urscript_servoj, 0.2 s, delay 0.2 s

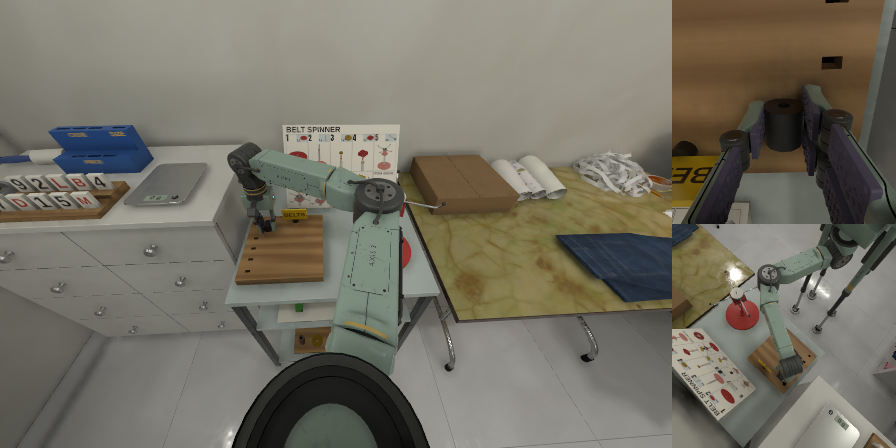R joints 22 92 -90 85 -88 91 -116, 771 199 46, 0 0 -100, 3 100 0, 26. Torso joints 574. Base. Head -3 45. Camera 237 -4 586, 70 -4 -71, -5 -100 0
servoj([0.3887, 1.6078, -1.5626, 1.4772, -1.5385, 1.5800, -2.0208])
rq_move(199)
set_torso([0.574])
set_base([0.000, 0.000, 0.0000])
set_head([-0.0504, 0.7923])

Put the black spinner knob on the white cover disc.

servoj([0.3864, 1.6484, -1.5286, 1.4683, -1.5013, 1.6182, -2.0201])
rq_move(254)
set_base([0.000, 0.000, -0.0002])
set_head([-0.0486, 0.7924])
